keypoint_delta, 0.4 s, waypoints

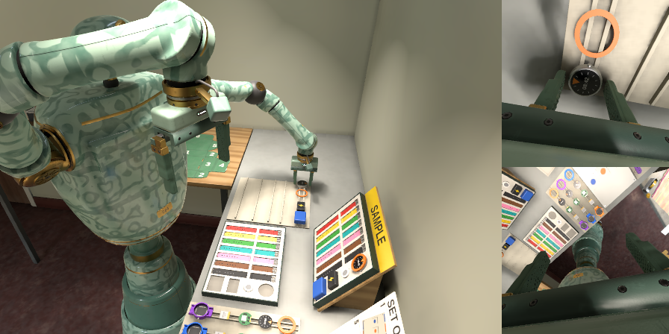R -89 302 458, 3 100 -2, -64 0 -77, 110. L 224 852 1179, 0 100 0, -98 0 18, 56. Base. Camera 885, 0 55 84, 100 1 0

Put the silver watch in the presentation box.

R500500500 L501500500513500498483501503 B500500500
